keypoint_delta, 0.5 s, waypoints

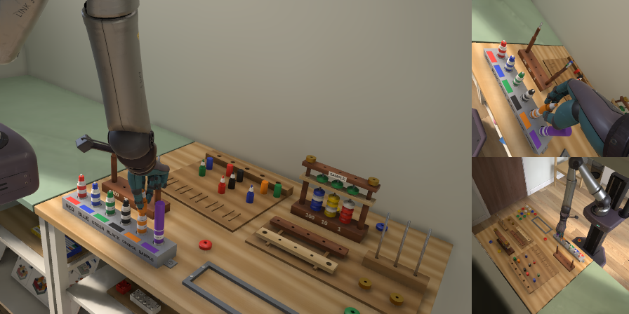R -160 494 778, 0 100 2, 9 -2 100, 12, tips 15 34 124, 23 61 125, 6 61 125, -10 43 56, -22 42 51. Base. Camera 616, 5 42 91, 99 -11 0

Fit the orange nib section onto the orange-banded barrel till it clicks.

R500527500502500512500500487t503529488i498484494m500485493r500500500l501499501 B500500500
